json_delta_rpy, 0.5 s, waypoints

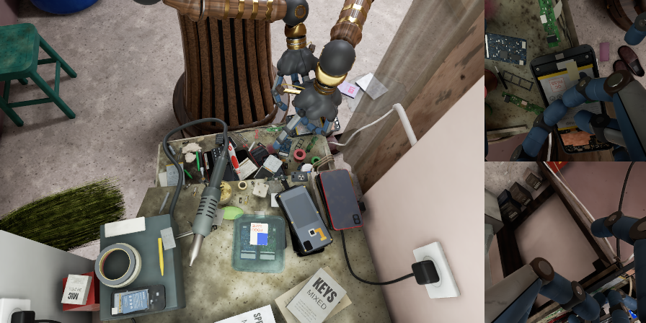R 391 217 769, 57 8 -82, 81 13 58, 56, tips 0 35 122, 55 0 179, 0 110 179, -55 0 179. L 503 212 810, 6 -10 -99, -85 -53 0, 0, tips 0 9 162, 121 0 175, 0 -11 162, -121 0 174. Camera 1002 -25 1721, -40 3 -92, 10 99 -1

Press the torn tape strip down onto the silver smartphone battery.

{"right": {"position": {"x": 10.7, "y": -5.4, "z": -11.0}, "grip": 0.28, "thumb": {"thumb_x": 0.0, "thumb_y": -0.1, "thumb_z": -0.7}, "index": {"index_x": -0.2, "index_y": 0.0, "index_z": 0.0}, "middle": {"middle_x": 0.0, "middle_y": -0.1, "middle_z": 0.1}, "ring": {"ring_x": 0.5, "ring_y": 0.0, "ring_z": 0.6}}, "left": {"position": {"x": 0.3, "y": -0.2, "z": 0.0}, "thumb": {"thumb_x": 0.0, "thumb_y": -1.8, "thumb_z": -1.3}, "middle": {"middle_x": -0.1, "middle_y": 3.6, "middle_z": -2.1}, "ring": {"ring_x": 0.1, "ring_y": 0.0, "ring_z": 0.1}}}
